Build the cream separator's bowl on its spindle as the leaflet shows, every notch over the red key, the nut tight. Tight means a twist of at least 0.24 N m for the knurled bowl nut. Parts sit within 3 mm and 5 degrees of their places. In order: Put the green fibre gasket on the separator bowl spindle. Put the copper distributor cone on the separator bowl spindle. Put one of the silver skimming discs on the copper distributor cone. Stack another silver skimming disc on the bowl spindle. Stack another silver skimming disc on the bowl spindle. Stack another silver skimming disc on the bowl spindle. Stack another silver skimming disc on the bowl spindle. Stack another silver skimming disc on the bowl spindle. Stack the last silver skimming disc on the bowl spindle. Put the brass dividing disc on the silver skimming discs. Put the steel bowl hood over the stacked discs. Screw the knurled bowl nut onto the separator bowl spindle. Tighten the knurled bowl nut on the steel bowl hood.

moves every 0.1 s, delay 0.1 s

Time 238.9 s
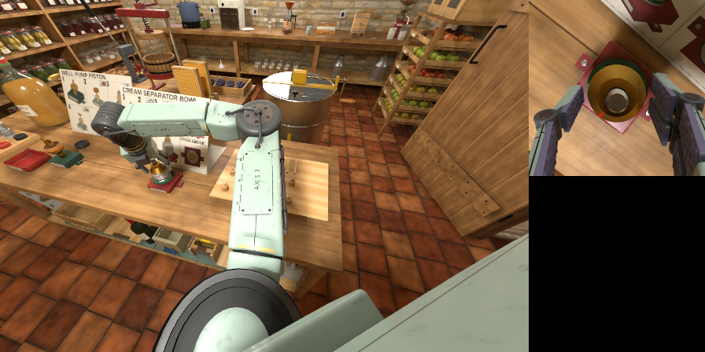C548 R402618366487594530592500539066e500557334 E478548

R500491500
R501479500500500500492
R505466502
R513460504500501500500
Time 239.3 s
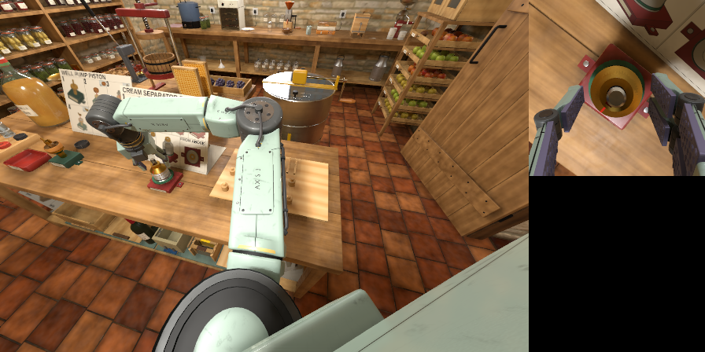C548 R403612366487594530592500539064e500555334 E478548

R530471508500504500500
R546487513500506500500
R554500515500506499500
R557503516500506500500
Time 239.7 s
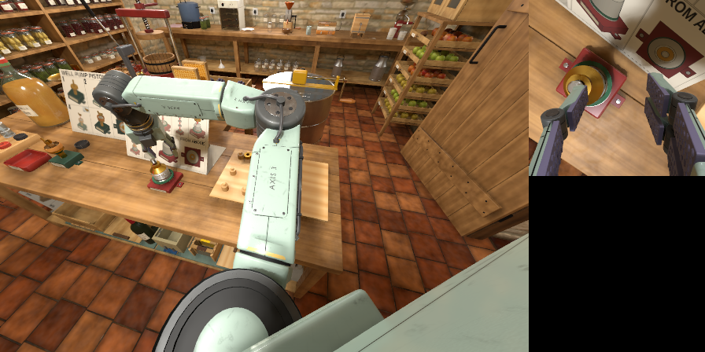C548 R417602370489594531594500533058e509550331 E478548

R556504515500506500500
R556504516500507500500e542506487
R556504516500507499500e540507485
R557504516500507499500
